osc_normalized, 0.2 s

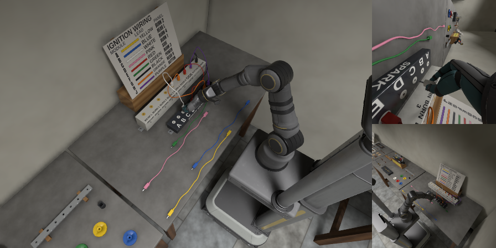R 536 21 942, 71 0 -71, 0 100 0, 1, tips 13 29 104, 13 49 105, 5 37 53. Base. Camera 136 560 1873, 31 -43 -85, -81 -59 1

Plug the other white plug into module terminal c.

[0.006, -0.007, -0.015, 0.021, 0.016, 0.000, 1.00, 0.000, 0.000, 0.000, 0.000, 0.000, 0.000, 0.000, 0.000, 0.000, 0.000, 0.000, 0.000]
